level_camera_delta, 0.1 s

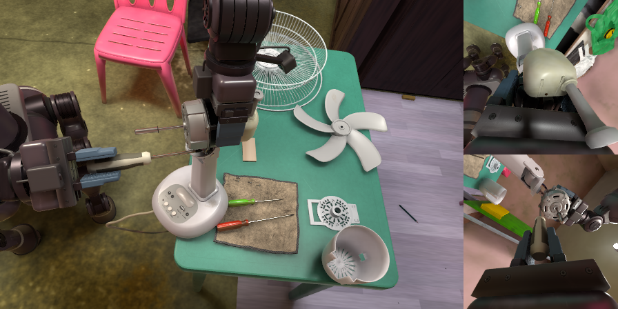R -143 412 217, 97 4 26, -17 -63 76, 25. L 23 393 297, -4 97 -23, 25 -22 -94, 74. Camera 1447, 9 86 51, 99 -10 0

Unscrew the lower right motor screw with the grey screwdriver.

R502497503440498484475 L494498498499502504491
